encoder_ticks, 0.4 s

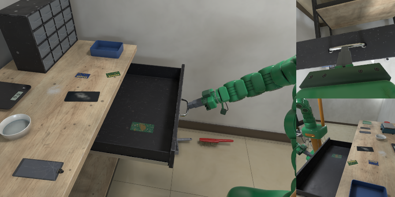R joints -29 15 33 26 21 11 -131, 582 326 68, 0 84 -54, -100 -1 -1, 0. Camera -275 389 804, 76 13 -64, 18 -98 1
1722,2217,2425,2348,2292,2176,560,0

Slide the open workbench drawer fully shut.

1669,2223,2395,2344,2443,2171,494,0
